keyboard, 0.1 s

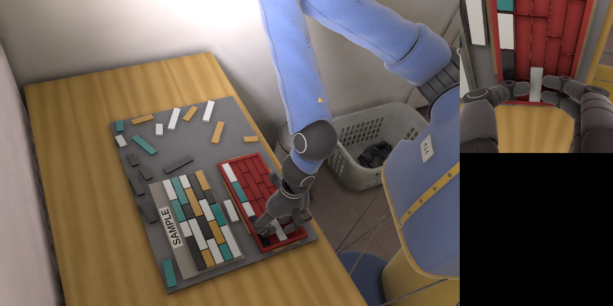R 226 1008 592, 1 100 1, 92 -1 40, 18, tips 0 -21 159, 15 19 160, -15 19 160. Base. Camera 1033, 7 76 64, 100 -9 0

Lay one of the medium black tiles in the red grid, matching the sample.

> r4 z2
